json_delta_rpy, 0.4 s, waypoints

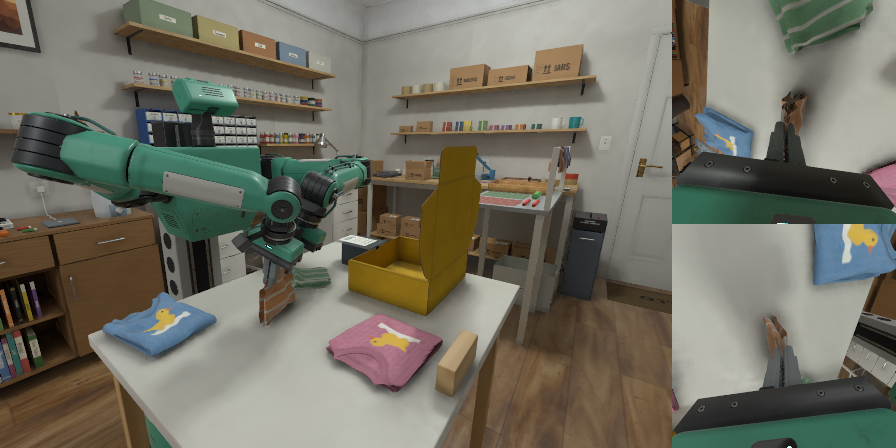R 570 -169 106, -36 10 -93, -91 -24 33, 3. L 547 -97 105, -28 -26 -92, 91 23 -34, 3. Base. Camera 1092 -592 401, -60 76 -25, 78 62 0

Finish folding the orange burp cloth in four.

{"right": {"position": {"x": 59.2, "y": 15.6, "z": -47.2}, "rotation": {"roll": -1.0, "pitch": 3.8, "yaw": 0.0}, "grip": 0.02}, "left": {"position": {"x": 59.5, "y": 15.5, "z": -48.8}, "rotation": {"roll": -1.1, "pitch": 3.7, "yaw": -0.1}, "grip": 0.01}}
